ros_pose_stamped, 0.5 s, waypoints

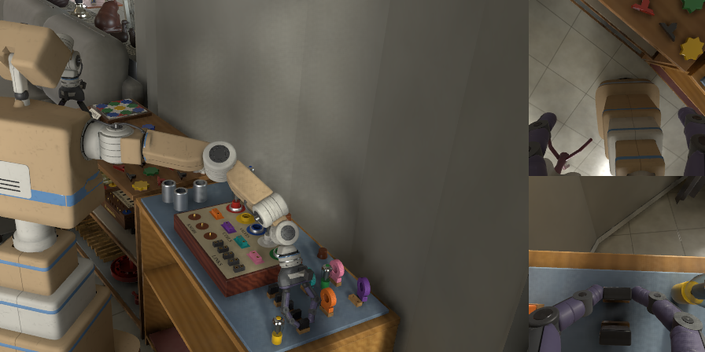R -129 -871 47, -40 -37 -84, -68 74 0, 28, tips 0 -22 146, 0 22 147. L 404 70 255, 0 0 -100, 0 -100 0, 126, tips 0 75 146, 0 -74 147. Base. Camera -1322 -980 1079, 87 18 -46, 23 -97 6
right_pose: {position: {x: -0.1294, y: -0.8708, z: 0.0474}, orientation: {x: 0.348, y: -0.894, z: 0.104, w: 0.263}}
right_gripper: {position: 0.0279}
right_thumb: {thumb_x: 0.0000, thumb_y: -0.0221, thumb_z: 0.1462}
right_index: {index_x: 0.0000, index_y: 0.0224, index_z: 0.1469}
left_pose: {position: {x: 0.4037, y: 0.0695, z: 0.2546}, orientation: {x: -1.000, y: 0.000, z: 0.001, w: 0.001}}
left_gripper: {position: 0.1261}
left_thumb: {thumb_x: 0.0000, thumb_y: 0.0745, thumb_z: 0.1460}
left_index: {index_x: 0.0000, index_y: -0.0740, index_z: 0.1466}
base: {forward: 0.0000, left: 0.0000, turn_left: 0.000}

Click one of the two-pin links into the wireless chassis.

right_pose: {position: {x: -0.1291, y: -0.8702, z: 0.0614}, orientation: {x: 0.348, y: -0.894, z: 0.105, w: 0.262}}
right_gripper: {position: 0.0084}
right_thumb: {thumb_x: 0.0000, thumb_y: 0.0087, thumb_z: 0.1306}
right_index: {index_x: 0.0000, index_y: -0.0213, index_z: 0.1214}
left_pose: {position: {x: 0.4038, y: 0.0695, z: 0.2545}, orientation: {x: -1.000, y: 0.000, z: 0.001, w: 0.002}}
base: {forward: 0.0001, left: 0.0002, turn_left: 0.000}
